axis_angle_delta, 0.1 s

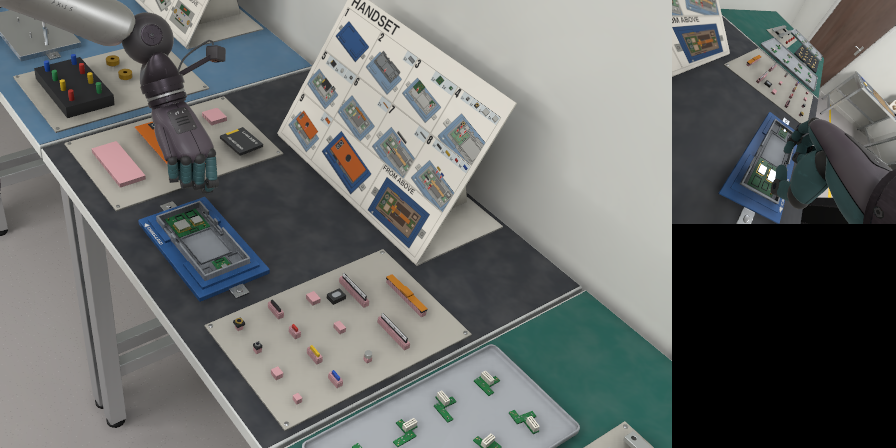R 466 52 94, 0 0 -100, -1 -100 0, 9, tips 18 30 107, 18 64 108, 6 43 74, -10 40 66, -21 39 60. Base. Camera -64 -952 979, 48 59 -64, 81 -58 7

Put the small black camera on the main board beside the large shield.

position: 0.0 -0.1 0.1; gripper: 1.0; thumb: 0.0 -0.1 0.0; index: 0.0 0.0 0.0; middle: 0.0 0.0 0.0; ring: 0.0 0.0 0.0; little: 0.0 0.0 0.0
